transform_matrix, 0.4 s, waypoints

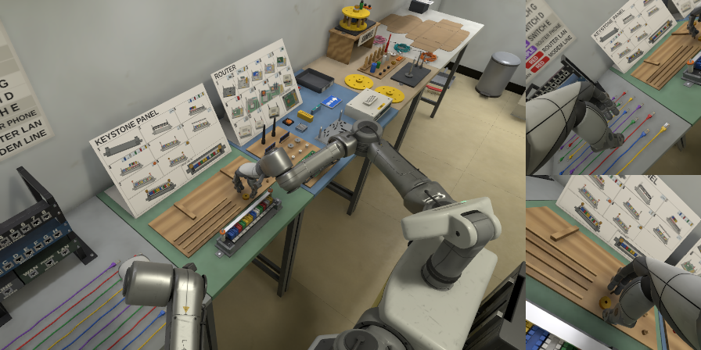R 685 -93 45, 0 0 -100, 100 0 0, 37, tips 14 24 134, 26 77 136, 7 77 136, -11 44 71. L 562 396 191, -1 0 -100, -98 21 0, 36, tips 14 -25 134, 26 -77 135, 7 -77 136, -11 -43 71. Base. Camera 122 562 995, 43 -57 -71, -77 -64 5
right matrix: -0.004 1.000 0.003 0.685 1.000 0.004 0.000 -0.093 0.000 0.003 -1.000 0.045; gripper: 0.037; thumb: 0.014 0.024 0.134; index: 0.026 0.077 0.136; middle: 0.007 0.077 0.136; ring: -0.011 0.044 0.071
left matrix: -0.205 -0.979 -0.005 0.562 -0.979 0.205 -0.002 0.396 0.003 0.005 -1.000 0.191; gripper: 0.036; thumb: 0.014 -0.025 0.134; index: 0.026 -0.077 0.135; middle: 0.007 -0.077 0.136; ring: -0.011 -0.043 0.071
base: 0.000 0.000 0.000

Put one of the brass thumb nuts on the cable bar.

right matrix: -0.004 1.000 0.003 0.685 1.000 0.004 0.000 -0.093 0.000 0.003 -1.000 0.027; gripper: 0.025; thumb: 0.015 0.029 0.134; index: 0.026 0.070 0.136; middle: 0.007 0.069 0.136
left thumb: 0.015 -0.024 0.134
